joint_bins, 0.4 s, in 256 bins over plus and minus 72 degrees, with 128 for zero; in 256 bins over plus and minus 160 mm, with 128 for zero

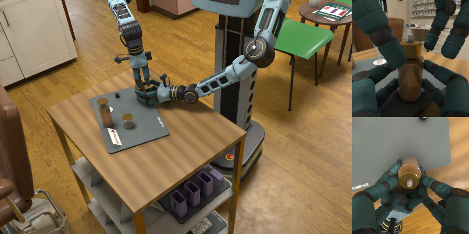R joints 69 39 -83 95 78 -84 -165, 471 -137 885, -5 6 -100, -76 -65 0, 38, tips 18 -27 131, 19 27 131, -19 27 131, -19 -27 131. L joints 48 12 -100 61 -136 -29 -79, 483 -148 829, 35 -93 -9, -94 -35 0, 35, tips 19 25 131, 19 -26 131, -19 -26 131, -19 25 131. Torso joints 729. Base. Camera 1267 643 1647, -59 -46 -66, -58 81 -5

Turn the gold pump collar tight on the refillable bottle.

128 128 128 127 128 128 129 25 128 132 127 128 123 127 128 123 127 128 132 127 128 128 128 128 128 128 128 45 128 128 128 128 128 128 128 128 128 128 128 128 128 128 128 128
